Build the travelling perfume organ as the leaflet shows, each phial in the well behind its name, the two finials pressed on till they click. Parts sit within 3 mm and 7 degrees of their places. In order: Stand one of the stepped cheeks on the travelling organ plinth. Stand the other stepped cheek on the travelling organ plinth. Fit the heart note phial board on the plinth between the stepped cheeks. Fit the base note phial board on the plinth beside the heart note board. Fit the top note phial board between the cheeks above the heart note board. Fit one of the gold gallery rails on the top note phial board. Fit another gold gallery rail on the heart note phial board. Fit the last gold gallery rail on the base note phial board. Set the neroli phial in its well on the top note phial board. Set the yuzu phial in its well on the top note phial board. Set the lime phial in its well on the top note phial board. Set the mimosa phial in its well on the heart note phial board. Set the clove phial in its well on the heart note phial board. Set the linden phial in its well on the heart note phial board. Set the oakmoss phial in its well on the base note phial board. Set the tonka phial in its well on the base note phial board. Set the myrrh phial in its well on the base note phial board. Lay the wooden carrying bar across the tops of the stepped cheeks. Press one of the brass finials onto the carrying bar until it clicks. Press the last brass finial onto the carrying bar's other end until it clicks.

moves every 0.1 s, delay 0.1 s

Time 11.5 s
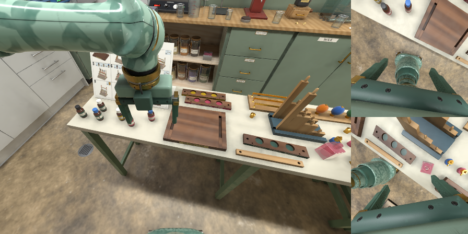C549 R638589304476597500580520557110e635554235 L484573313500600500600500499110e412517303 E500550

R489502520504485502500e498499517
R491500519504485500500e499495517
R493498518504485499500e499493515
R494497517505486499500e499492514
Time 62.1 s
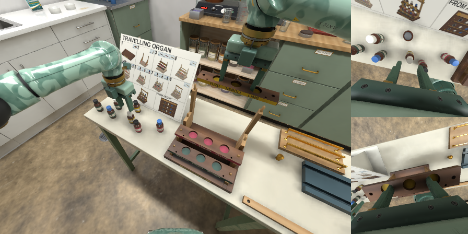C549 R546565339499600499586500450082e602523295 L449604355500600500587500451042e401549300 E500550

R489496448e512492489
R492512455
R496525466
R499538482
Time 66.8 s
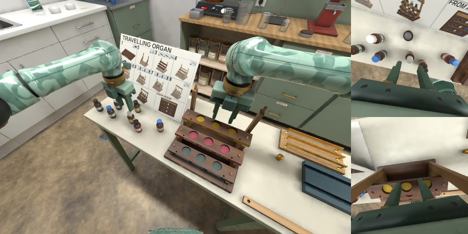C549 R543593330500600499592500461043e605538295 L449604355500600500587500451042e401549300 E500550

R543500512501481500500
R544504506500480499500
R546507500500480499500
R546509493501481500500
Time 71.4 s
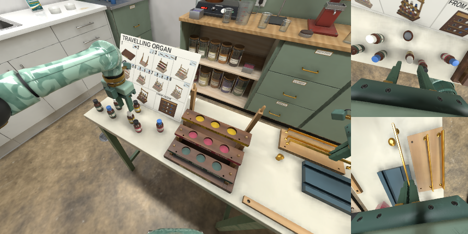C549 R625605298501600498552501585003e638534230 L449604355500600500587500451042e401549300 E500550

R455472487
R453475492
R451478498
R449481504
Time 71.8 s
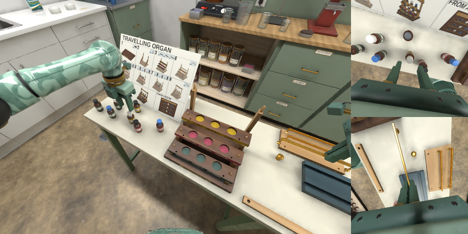C549 R606593293500600499552501586003e637532229 L449604355500600500587500451042e401549300 E500550

R448484508
R448486512e491520554
R448488515
R448490517501499500500
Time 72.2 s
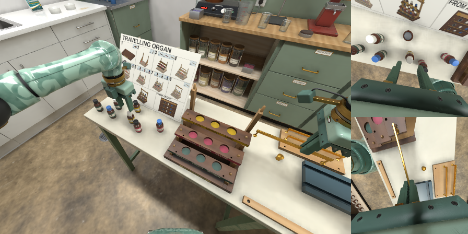C549 R584586297500600498552501586003e636541248 L449604355500600500587500451042e401549300 E500550

R449493519
R451495521
R453499524
R454503527
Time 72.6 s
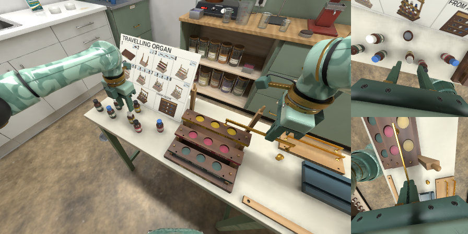C549 R563583306501600499551501586003e625544274 L449604355500600500587500451042e401549300 E500550

R458506528
R465508525
R475509518
R486509510
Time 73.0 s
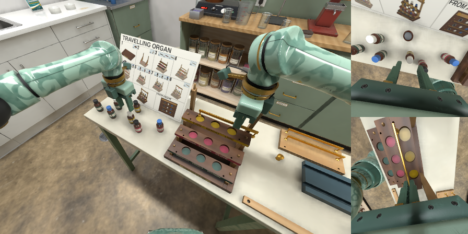C549 R545585317501600498551501586003e609546291 L449604355500600500587500451042e401549300 E500550

R494507505e495512502
Re498509500
R499501500500499501500
hold
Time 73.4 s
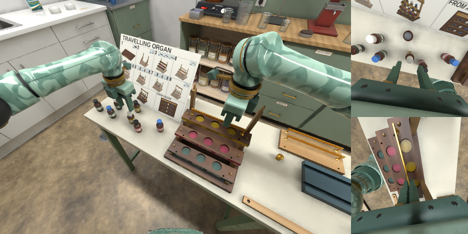C549 R541588320500600499551501586003e605550293 L449604355500600500587500451042e401549300 E500550

hold
hold
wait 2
R499501497500501499500
R498502495
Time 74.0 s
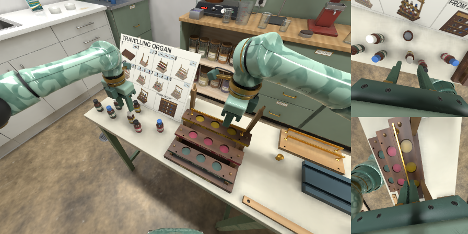C549 R541589320500600499550501587003e605550293 L449604355500600500587500451042e401549300 E500550

R498502495
R498502496499500500500
R499503497
R499503498
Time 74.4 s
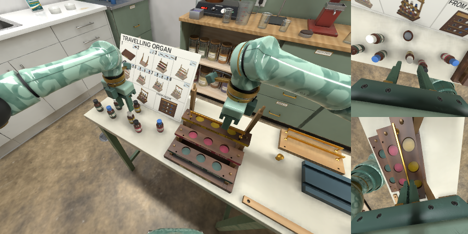C549 R540590319501600498551501586003e605550293 L449604355500600500587500451042e401549300 E500550

R500504499
R500505500
R500505500
R500504500
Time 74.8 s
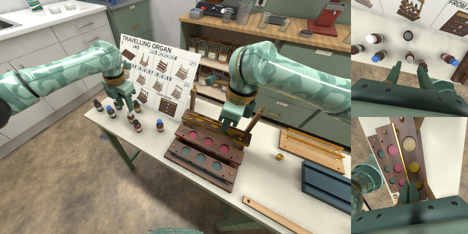C549 R540592319500600498551502586003e605552293 L449604355500600500587500451042e401549300 E500550

R500502499
hold
hold
R500502500500500500513
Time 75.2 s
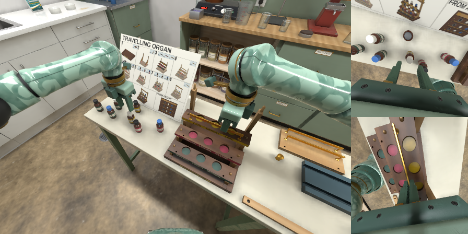C549 R540593319501600498551501586003e605552293 L449604355500600500587500451042e401549300 E500550

hold
hold
R500499499
R500495499
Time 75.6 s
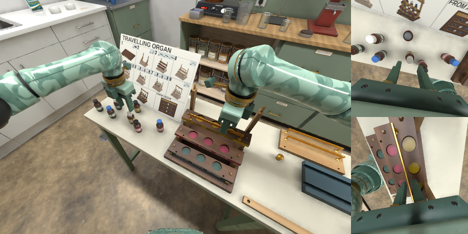C549 R540593319501600498551501586016e605553293 L449604355500600500587500451042e401549300 E500550

R500488499
R506485504
R517486511
R529489520500500500510
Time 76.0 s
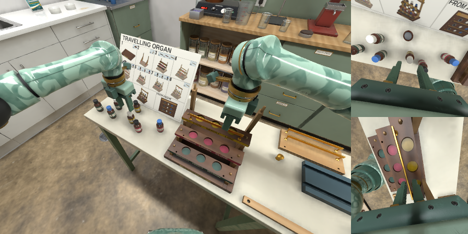C549 R542589320501600498551501586016e605550293 L449604355500600500587500451042e401549300 E500550

R539493526
R545496527
R548499524e516506484
R551503517501501499500e517509481
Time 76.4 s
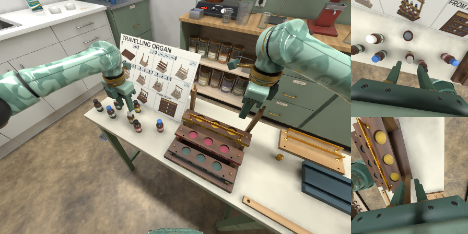C549 R559586331500600498551502586026e612548288 L449604355500600500587500451042e401549300 E500550

R553508507
R552512497
R550515488501500500500
R549517482
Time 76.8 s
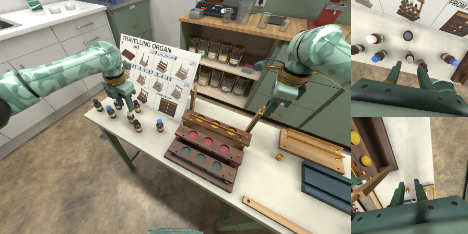C549 R581590332500600499551501586026e620551278 L449604355500600500587500451042e401549300 E500550

R547518479
R547517479500501500500
R547516480
R548515481
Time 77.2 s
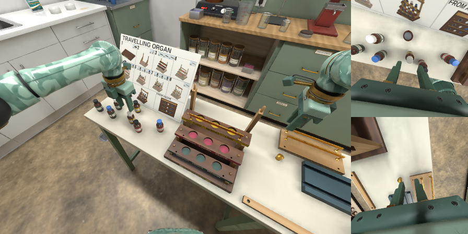C549 R602598323500600499552501585026e630552261 L449604355500600500587500451042e401549300 E500550

R550514483501500500500
R551513485
R551512487
R548511489
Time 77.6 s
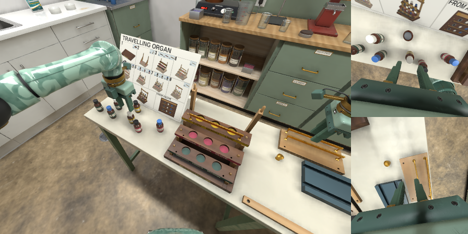C549 R624604316500600500552500585026e636546246 L449604355500600500587500451042e401549300 E500550

R541512491
R530511493
R518509496
R508506498
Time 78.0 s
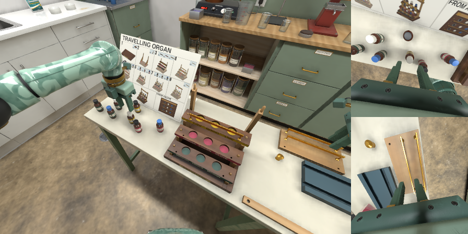C549 R639609313500600500552500586026e637543242 L449604355500600500587500451042e401549300 E500550

R503503499
hold
R500500499500501500500
hold
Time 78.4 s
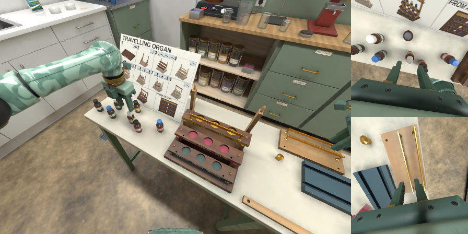C549 R641611312500600500552500585026e637543241 L449604355500600500587500451042e401549300 E500550

hold
hold
R499506500
R499512500499500500500
R500518500498501500500
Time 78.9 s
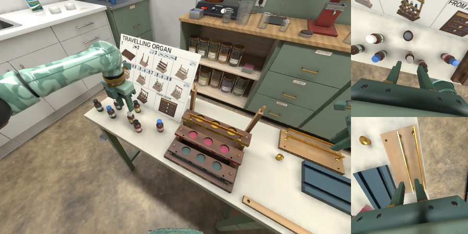C549 R641612312500600500553500585026e637543242 L449604355500600500587500451042e401549300 E500550

R500521500
R500517500
R499511500
R500505499500500500500
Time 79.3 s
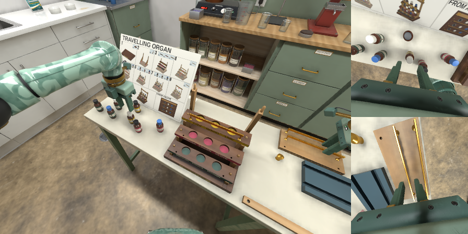C549 R641620312500600498553502585026e636547244 L449604355500600500587500451042e401549300 E500550

hold
R500499500
R499499500500500500474
hold
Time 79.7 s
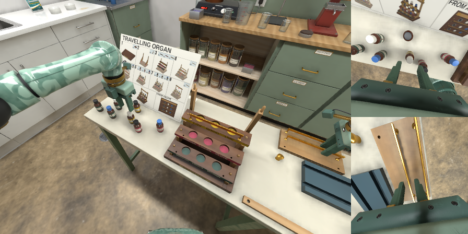C549 R641621312500600498553502585026e636548244 L449604355500600500587500451042e401549300 E500550

hold
hold
R500498500
R500492500
R497483500
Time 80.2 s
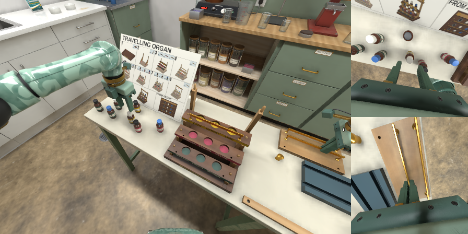C549 R641621312500600498553502585003e636548244 L449604355500600500587500451042e401549300 E500550

R487473500
R475466500
R466462501
R461461501
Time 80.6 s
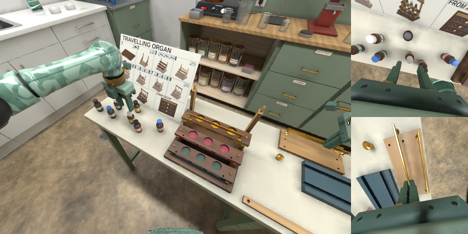C549 R635611313500600498553502585003e636544243 L449604355500600500587500451042e401549300 E500550

R459461501
R459462501500499501500
R459462501
R458462500
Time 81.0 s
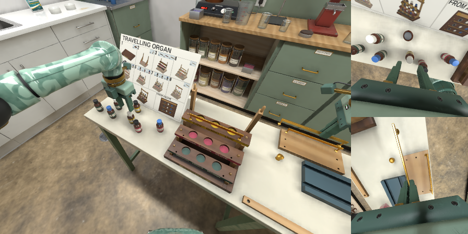C549 R618594314500600498553501585003e636543245 L449604355500600500587500451042e401549300 E500550

R457463500
R456464499
R455465497500499500500
R455466496e490482529
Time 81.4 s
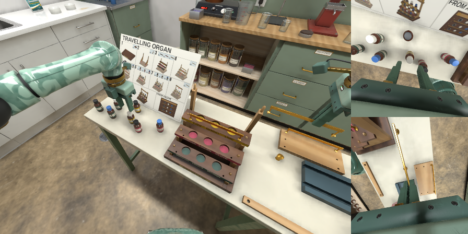C549 R600578314500600498553501585003e634544254 L449604355500600500587500451042e401549300 E500550

R453470494500499500500e490475527
R450475491e488472526
R448488491e484477528
R447501492e480490532
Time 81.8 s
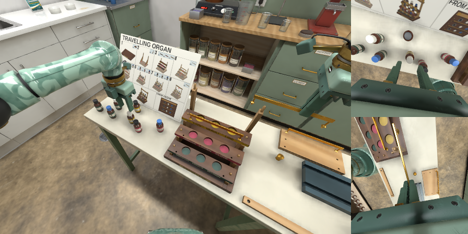C549 R580566312501600499552501586003e629535266 L449604355500600500587500451042e401549300 E500550

R447513494500499500500e477501535
R449522496
R452528497
R455533498
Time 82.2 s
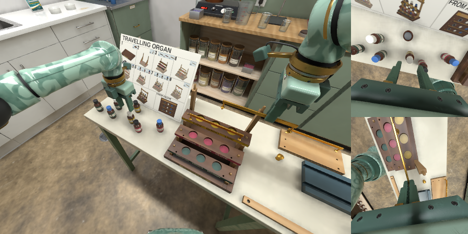C549 R558570310502600499551500586003e620533280 L449604355500600500587500451042e401549300 E500550

R458536498
R462538498
R470537499500499502500
R479535499e484532507
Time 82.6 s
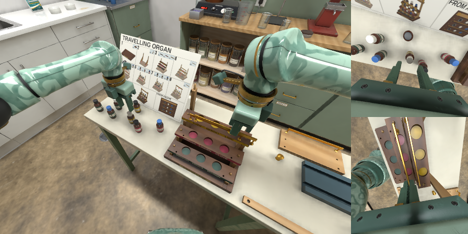C549 R540586309502600499551500586003e608542292 L449604355500600500587500451042e401549300 E500550

R489526499
R495516499
R498508500
hold
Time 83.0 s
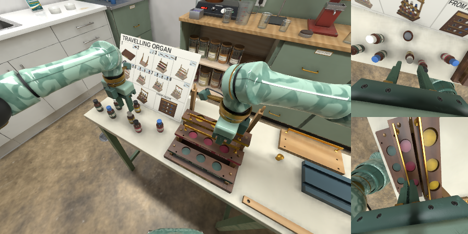C549 R535596309500600499550501586003e604552294 L449604355500600500587500451042e401549300 E500550

hold
hold
hold
R500500499
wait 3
R498501497
R497502495
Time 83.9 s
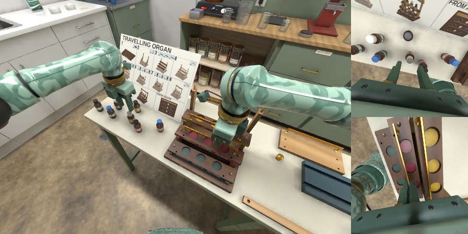C549 R534598309500600499550501586003e604552294 L449604355500600500587500451042e401549300 E500550

R497503494
R498503495499500501500
R499503497
R500503499
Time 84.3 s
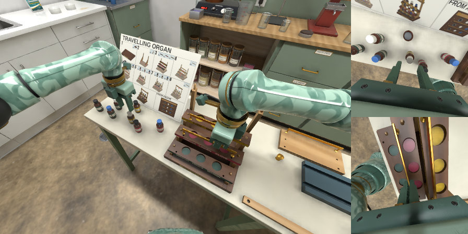C549 R533600307500600498550502586003e603553294 L449604355500600500587500451042e401549300 E500550

R500504500
R500504500
R500505499
R500505499
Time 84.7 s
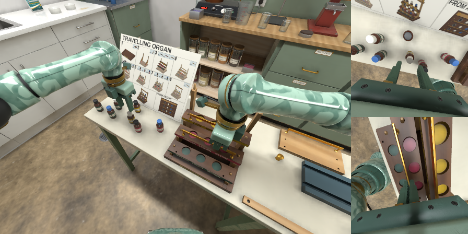C549 R533601307499600498550502586003e603555293 L449604355500600500587500451042e401549300 E500550

hold
hold
hold
R500502500500500500513
hold
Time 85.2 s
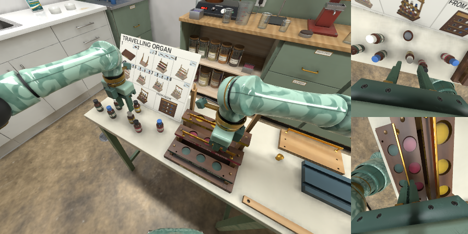C549 R533602307499600498550502586003e603556293 L449604355500600500587500451042e401549300 E500550

hold
hold
R500494499
R500487499
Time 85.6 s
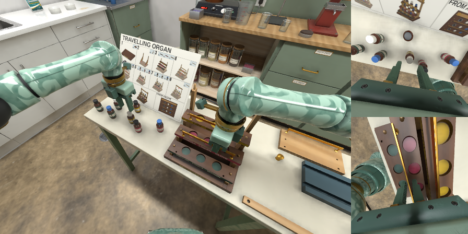C549 R533603307500600498550502586016e603556293 L449604355500600500587500451042e401549300 E500550

R504478499
R511468499e510478498
R523467497500500500510e520478490
R537474495e531482478
